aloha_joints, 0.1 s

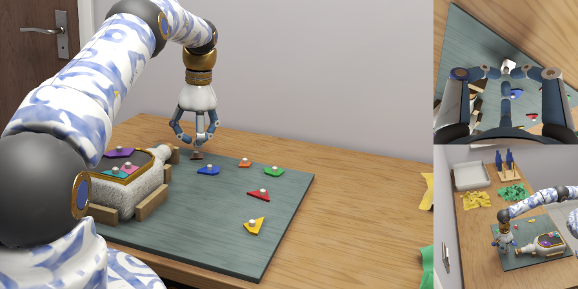R joints -37 65 -13 42 13 74 91, 601 345 46, 0 2 -100, 45 -90 -1, 19, tips 0 -18 133, 15 8 133, -15 9 133. Torso joints 477. Base. Camera -115 -420 456, 67 65 -36, 71 -70 5
[-0.638, 1.127, -0.221, 0.730, 0.222, 1.294, 1.591, 0.13, 0.000, -0.018, 0.133, 0.015, 0.008, 0.133, -0.015, 0.009, 0.133, 0.477, 0.000, 0.000, 0.000]

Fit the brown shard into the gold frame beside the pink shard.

[-0.637, 1.128, -0.220, 0.740, 0.222, 1.283, 1.589, 0.12, 0.000, -0.017, 0.132, 0.014, 0.008, 0.132, -0.014, 0.008, 0.132, 0.477, 0.000, 0.000, 0.000]
